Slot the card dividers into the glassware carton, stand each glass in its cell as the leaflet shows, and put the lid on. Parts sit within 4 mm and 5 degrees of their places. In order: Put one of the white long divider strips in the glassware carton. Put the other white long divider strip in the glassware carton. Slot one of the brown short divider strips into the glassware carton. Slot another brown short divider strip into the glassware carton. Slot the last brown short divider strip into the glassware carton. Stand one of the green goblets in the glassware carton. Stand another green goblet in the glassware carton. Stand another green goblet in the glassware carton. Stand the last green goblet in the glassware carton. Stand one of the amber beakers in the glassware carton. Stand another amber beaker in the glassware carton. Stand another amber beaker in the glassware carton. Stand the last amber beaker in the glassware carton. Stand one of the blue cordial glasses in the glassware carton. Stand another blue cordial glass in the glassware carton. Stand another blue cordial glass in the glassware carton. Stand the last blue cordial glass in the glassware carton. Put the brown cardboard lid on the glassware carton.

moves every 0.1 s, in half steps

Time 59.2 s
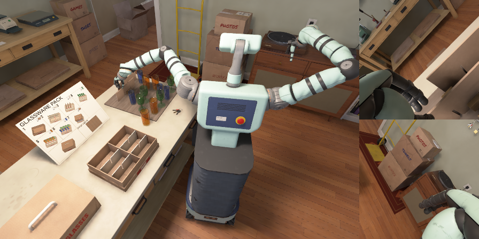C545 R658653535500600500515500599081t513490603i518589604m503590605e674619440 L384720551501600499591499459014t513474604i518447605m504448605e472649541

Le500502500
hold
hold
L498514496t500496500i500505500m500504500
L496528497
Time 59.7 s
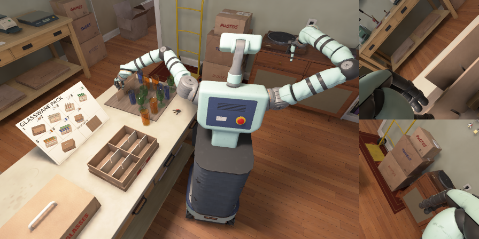C545 R659653535500600500515500599081t513490603i518589604m503590605e674619440 L384723551500600500591500459010t513472604i518449606m504449605e471650541

L496524497i500506500
L499512498t500497500i500506499m500504500
L501502497t500497501i500506500m500504501
Lt500497500i500505500m500504500
L501498497t500496500m500505500
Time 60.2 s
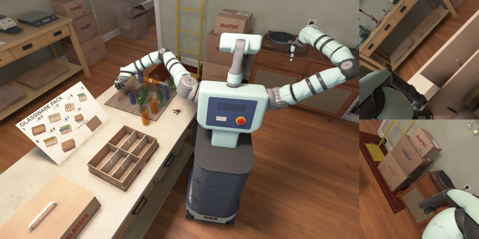C545 R659653535500600500515500599081t513490603i518589604m503590605e674619440 L383726551500600500591500459001t513469605i518456606m504455605e470653541

Lt500497498i500503498m500501499
Lt501492497i499505497m500501499
Lt501490496i499506497m500501498
hold
Lm500502499
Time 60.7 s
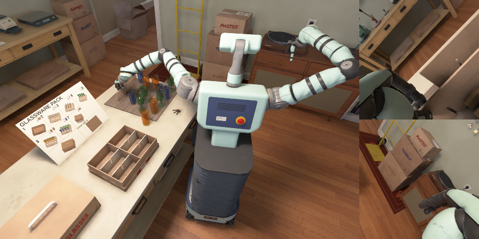C545 R659653535500600500515500599081t513490603i518589604m503590605e674619440 L383726551500600500591500459000t513467604i517456605m504455605e470653541

hold
Li500507497
L501492497500502500500
L502478495
L504460489500504500500
L508438474502510499500
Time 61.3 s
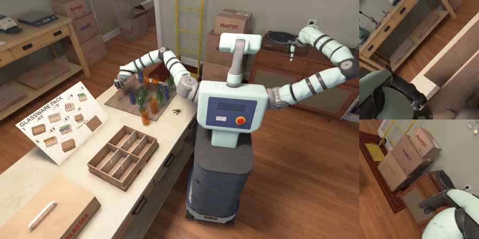C545 R658653535500600500515500599081t513490603i518589604m503590605e674619440 L383722550500600500590500457000t513467604i518456605m504455605e471650540

L512420455500516500500
L516414439500522500500e500428476
L517414432500526500500e494426468
L518418430499528498500
L519420427499530498500
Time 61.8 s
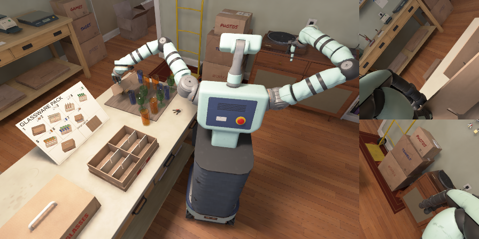C545 R659653535500600500515500599081t513490603i518589604m503590605e674619441 L387700535500600500579500439000t513467604i518457605m504455605e471631533

L520428422499532498500
L521440415499534498500
L522460410499536498500
L523480407499536498500
L523492407499536498500
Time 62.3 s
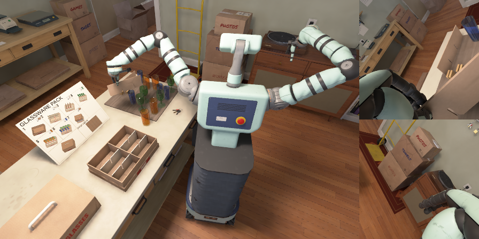C545 R659653535500600500515500599081t513490603i518589604m503590605e674619441 L393687512500600500556500417000t513467604i518457605m504455605e465619521

L523498409499538498500
L523504407500538500500
L523508407500538500500
L523510407499536498500
L523514407499536498500
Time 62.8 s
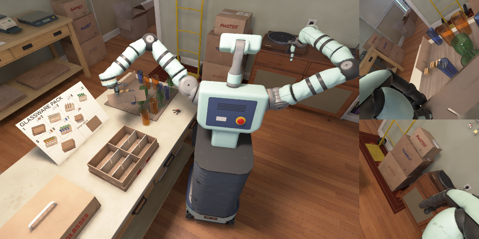C545 R659653535500600500515500599081t513490603i518589604m503590605e674619441 L400688487500600500524500403000t513467604i518457605m504455605e452618507

L524516407499538498500
L524516407499538498500
L523516409499538498500e455538457
L523514407500538500500e456544459
L524514407498536501500
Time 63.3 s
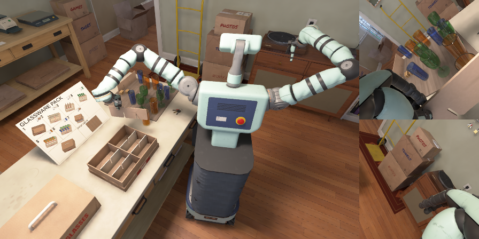C545 R659653535500600500515500599081t513490603i518589604m503590605e674619441 L406693462500600501488501401000t513467604i518457605m504455605e440626493

L525516408498536501500
L523518409499536498500
L521520415499534498500
L517522432498526501500
L512522455498518501500
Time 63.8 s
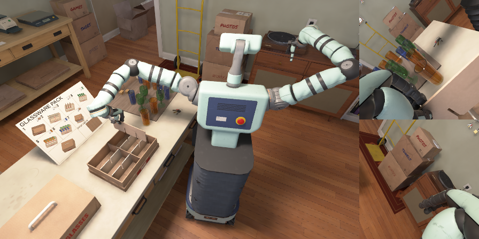C545 R659653535500600500515500599081t513490603i518589604m503590605e674619441 L412698441500600501460501409000t513467604i518457605m504455605e431639481

L506512475
hold
hold
hold
L501504497507494497500
